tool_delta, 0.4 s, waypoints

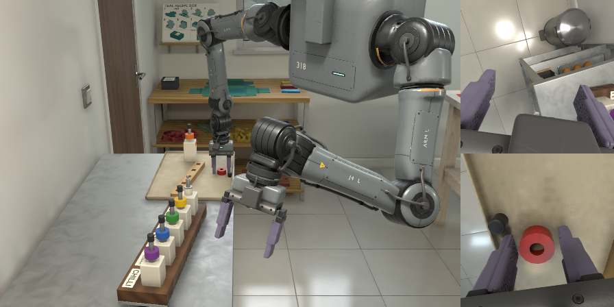R -42 771 1791, 0 100 0, -100 0 1, 48. L 23 498 809, -27 94 -20, -89 -17 42, 94. Camera 1640, 0 36 93, 100 1 0

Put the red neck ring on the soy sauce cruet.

R500500500500500500452
